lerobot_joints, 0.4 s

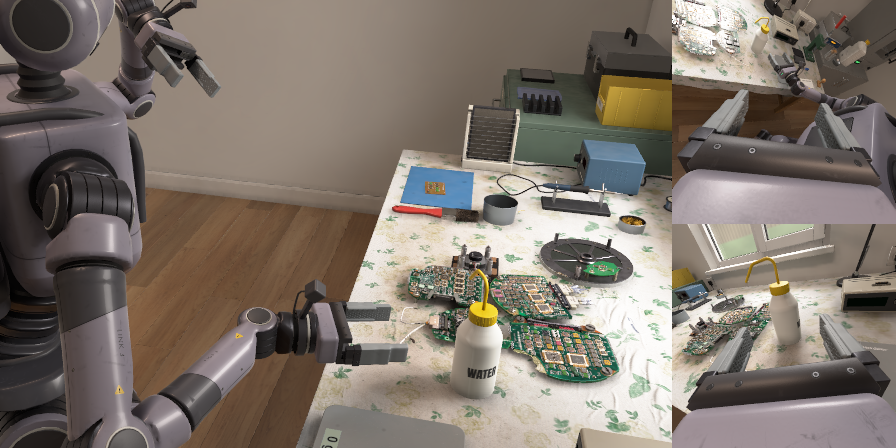R joints -21 43 -9 126 -47 -53 -96, 437 -401 132, 92 -39 -9, -39 -92 0, 94. L joints 75 33 -28 130 -82 82 44, 314 47 436, 19 -84 -51, -82 -42 39, 94. Torso joints 352. Camera -96 -1042 743, 49 74 -46, 84 -54 3
{"right_j1.pos": -21.1, "right_j2.pos": 43.2, "right_j3.pos": -9.1, "right_j4.pos": 125.6, "right_j5.pos": -47.2, "right_j6.pos": -52.6, "right_j7.pos": -95.7, "right_grip.pos": 100, "left_j1.pos": 74.8, "left_j2.pos": 33.3, "left_j3.pos": -28.1, "left_j4.pos": 130.0, "left_j5.pos": -82.0, "left_j6.pos": 81.7, "left_j7.pos": 43.8, "left_grip.pos": 100, "t1.pos": 352.3}

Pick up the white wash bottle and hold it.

{"right_j1.pos": -6.9, "right_j2.pos": 39.6, "right_j3.pos": -13.8, "right_j4.pos": 107.1, "right_j5.pos": -48.3, "right_j6.pos": -44.0, "right_j7.pos": -92.6, "right_grip.pos": 100, "left_j1.pos": 74.8, "left_j2.pos": 33.3, "left_j3.pos": -28.1, "left_j4.pos": 130.0, "left_j5.pos": -82.0, "left_j6.pos": 81.7, "left_j7.pos": 43.8, "left_grip.pos": 100, "t1.pos": 352.3}
